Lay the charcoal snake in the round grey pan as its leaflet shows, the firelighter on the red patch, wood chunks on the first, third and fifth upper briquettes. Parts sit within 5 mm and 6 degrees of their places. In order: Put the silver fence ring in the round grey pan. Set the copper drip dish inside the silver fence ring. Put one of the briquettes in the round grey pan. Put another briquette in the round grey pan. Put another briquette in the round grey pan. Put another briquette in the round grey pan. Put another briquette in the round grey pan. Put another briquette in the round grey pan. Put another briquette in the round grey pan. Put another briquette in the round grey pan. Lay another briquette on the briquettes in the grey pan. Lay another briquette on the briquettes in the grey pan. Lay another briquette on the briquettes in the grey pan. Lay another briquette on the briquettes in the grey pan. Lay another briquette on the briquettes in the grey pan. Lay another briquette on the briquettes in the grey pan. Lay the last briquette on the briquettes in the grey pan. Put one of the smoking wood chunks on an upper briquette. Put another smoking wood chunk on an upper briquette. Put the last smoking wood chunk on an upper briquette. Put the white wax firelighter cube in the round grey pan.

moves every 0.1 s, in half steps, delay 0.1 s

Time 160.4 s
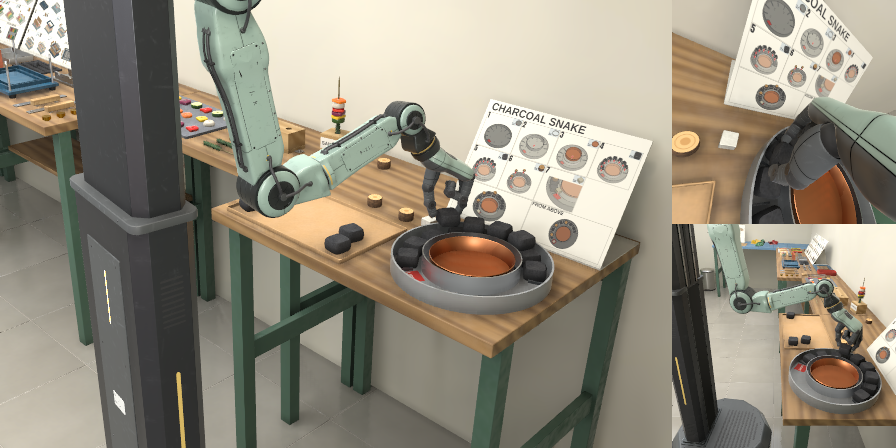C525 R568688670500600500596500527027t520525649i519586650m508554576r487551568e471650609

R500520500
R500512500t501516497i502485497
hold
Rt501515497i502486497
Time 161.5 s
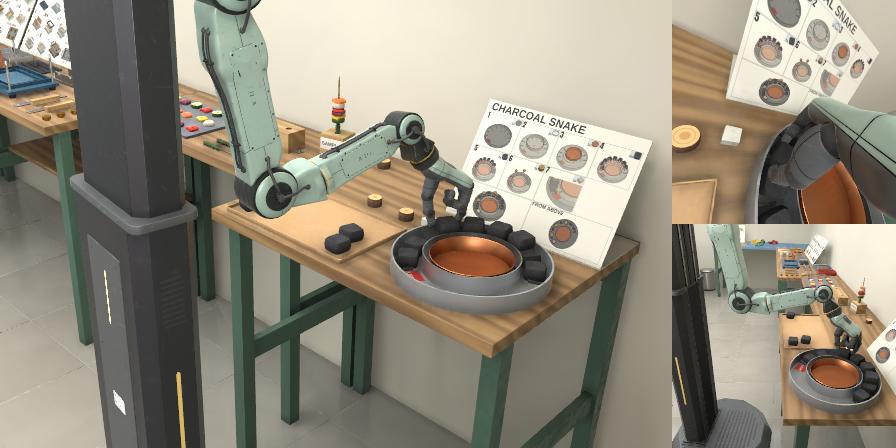C525 R568691670500600500596500527029t519523649i519588650m508554576r487551568e470650609

Rt500499500
R498492499t500498500i500501500
R498476499
R490466500t500499500m500500501r500500501
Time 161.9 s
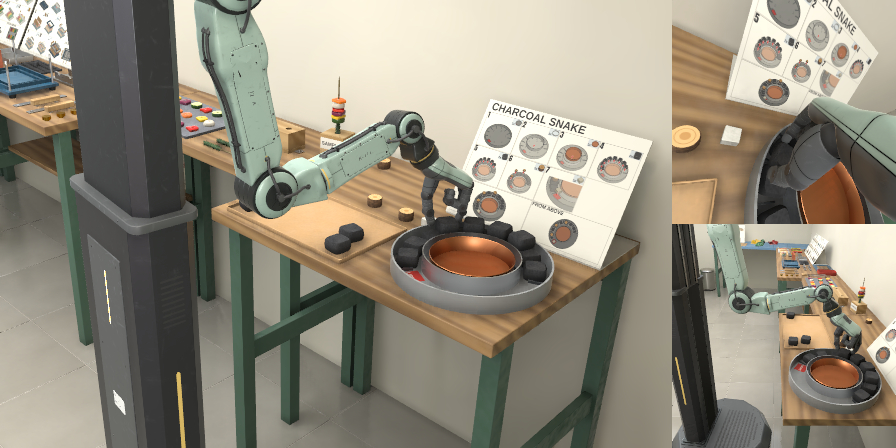C525 R568690670500600500596500527031t519522649i519589650m508554576r487551568e470650609

R477468501497498500500t500501500m500499506r500498506
R456476503493494500500m500500507r500499506
R434482506490490497500i500501500m500500507r500499507
R413488508486488495500m499500507r500499506
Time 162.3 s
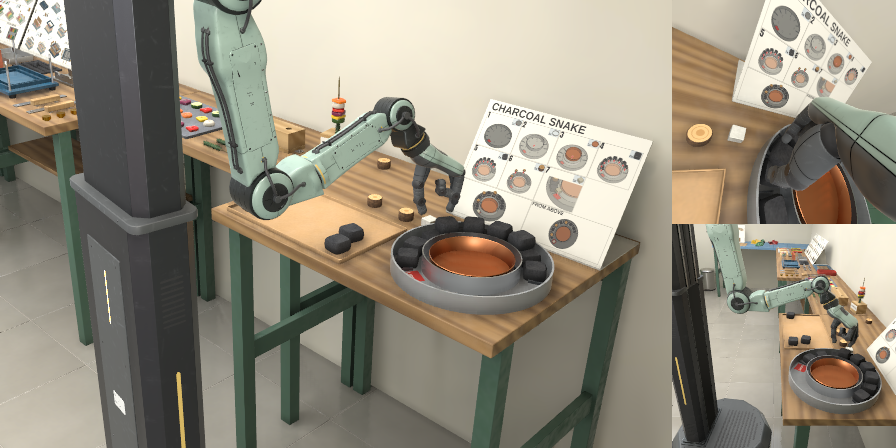C525 R560684670501600497595500530031t519522649i519589650m508554582r487550573e468650608

R398496508482486494500m499499506r500499505
R393500509477482494500r500499503
R393502509479482492500
R393506509480482493500m500500501r500500501
